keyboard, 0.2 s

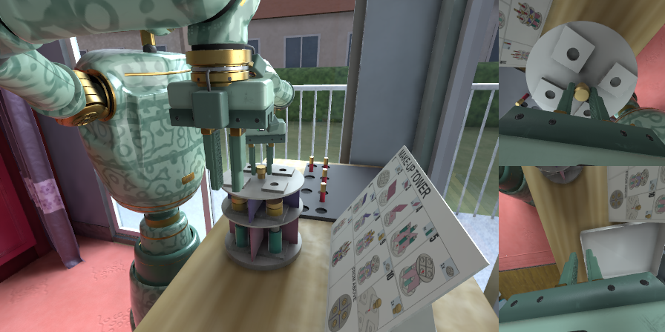R -33 139 306, -1 100 1, 97 1 -25, 17. L 21 248 602, 0 100 0, -100 0 -1, 27. Base. Camera 469, -1 37 93, 100 4 0

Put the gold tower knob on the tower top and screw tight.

L> f1 e1 x4
